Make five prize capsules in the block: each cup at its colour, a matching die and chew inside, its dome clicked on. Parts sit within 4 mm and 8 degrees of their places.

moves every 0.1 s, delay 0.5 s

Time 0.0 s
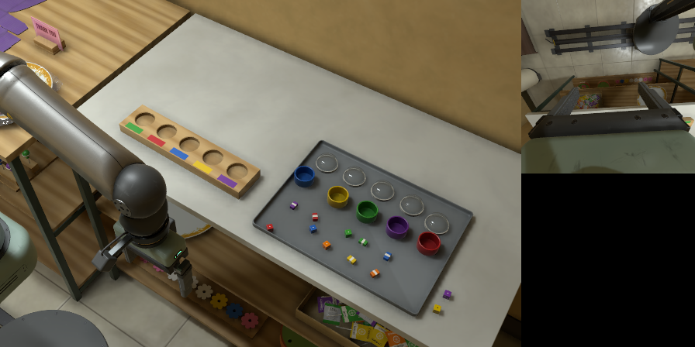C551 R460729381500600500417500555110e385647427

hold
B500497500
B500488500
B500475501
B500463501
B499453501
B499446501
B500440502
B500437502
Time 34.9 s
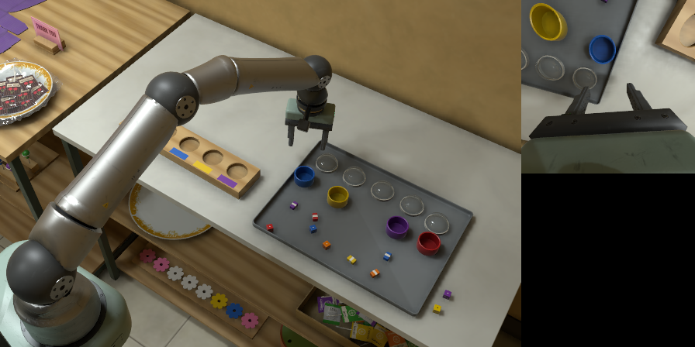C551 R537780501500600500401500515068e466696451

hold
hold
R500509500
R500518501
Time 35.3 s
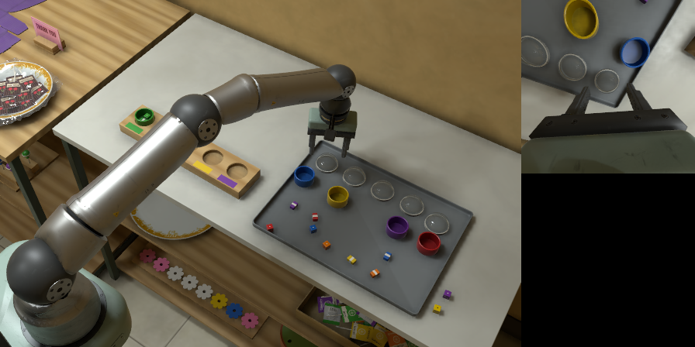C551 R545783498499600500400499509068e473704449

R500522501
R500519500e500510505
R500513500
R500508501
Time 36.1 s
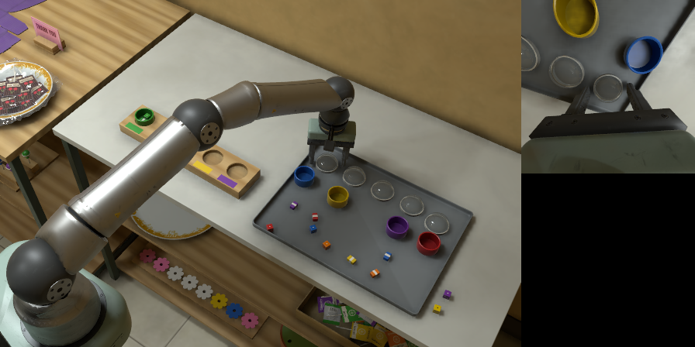C551 R545792499500600500400500509068e473709450

hold
hold
hold
hold
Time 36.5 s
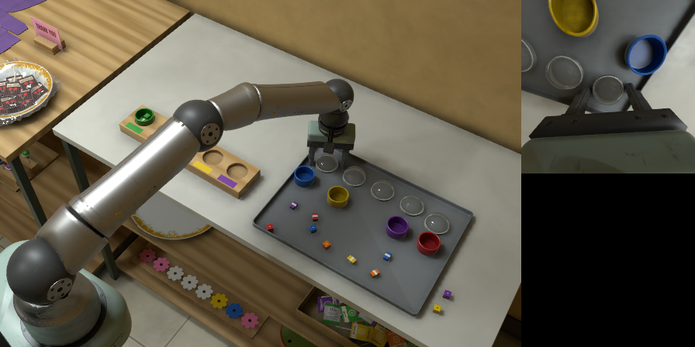C551 R545793499500600500400500509068e473709451

R500494500500500500494
R498487500
R491478502
R483471505
R470471509
R458477512
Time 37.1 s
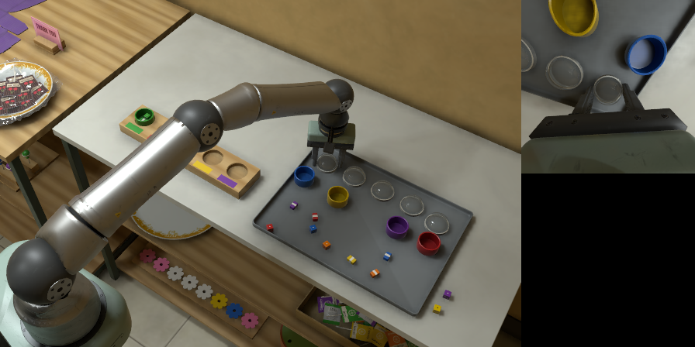C551 R545793499500600500400500509052e473709451

R451483514
R449487514
R448491515
R448493515
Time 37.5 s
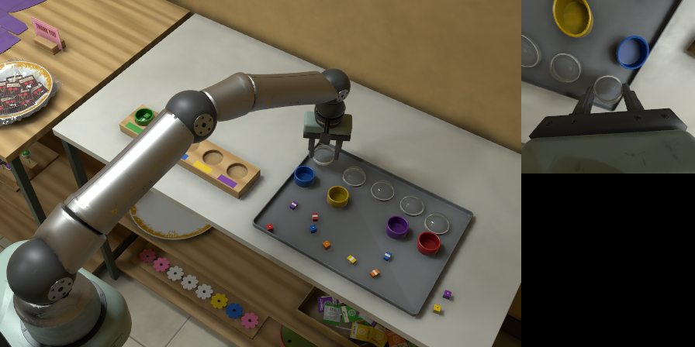C551 R540782500500600500400500509051e466697451

R449495515e467481505
R449496515e467484505
R448498515
R448499515
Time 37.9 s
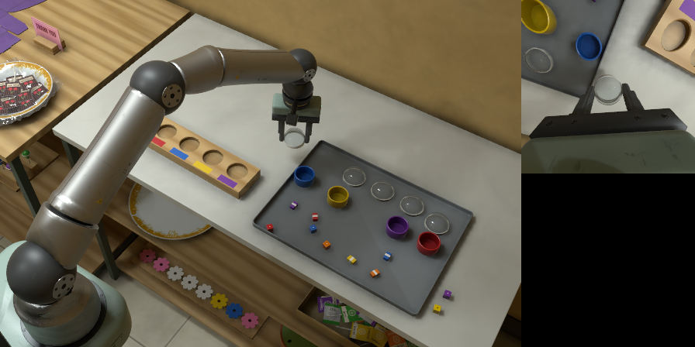C551 R521776505500600500400500509051e455685453

R448499515
R448500515
R448502515
R448503515
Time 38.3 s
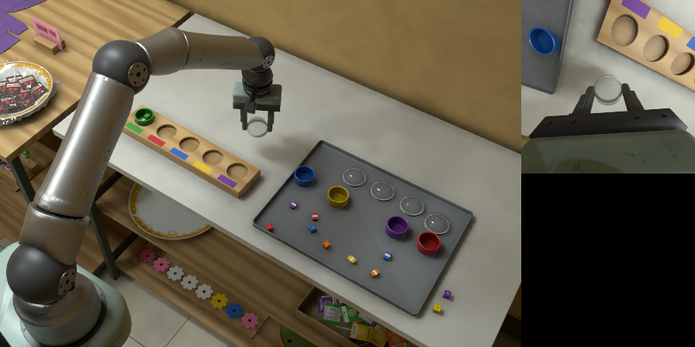C551 R498774512500600500400500509051e440676454

R448503515
R449503515e472500504
R449505514
R449507514
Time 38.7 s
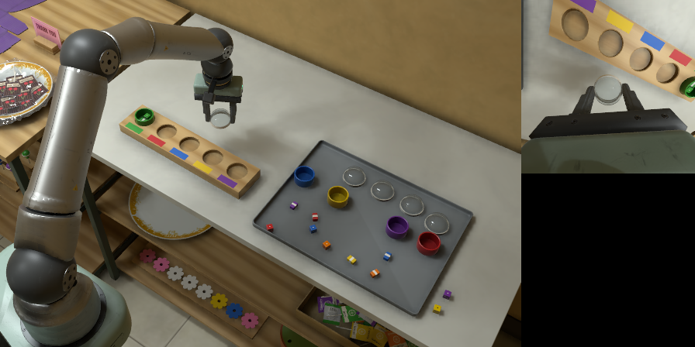C551 R475773518500600500400500509051e427671455

R453508514
R460508512
R472508508
R482507505
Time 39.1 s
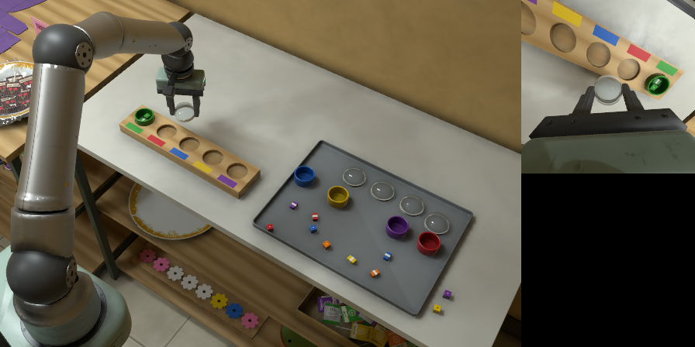C551 R450775526500600500400500509051e413670456

R492505503
R497502501
hold
R500500500500500500504
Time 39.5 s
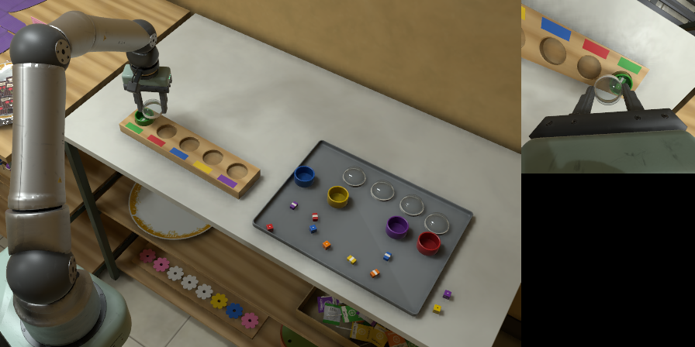C551 R432778531500600500400500509051e406672458

hold
R500504500
R500509501500500500504
R500510501
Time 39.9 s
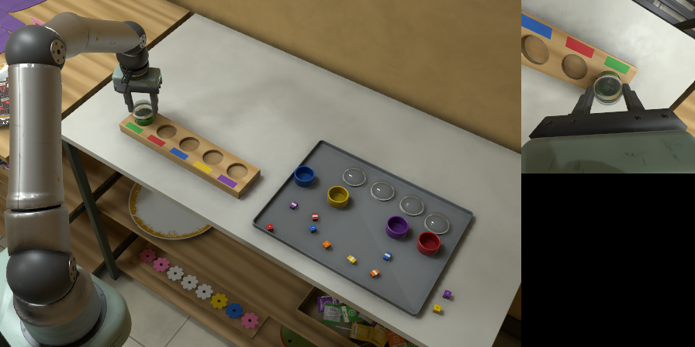C551 R427780532500600500400500509053e404673459

R500508500
R500507500
R500509501
R500511500
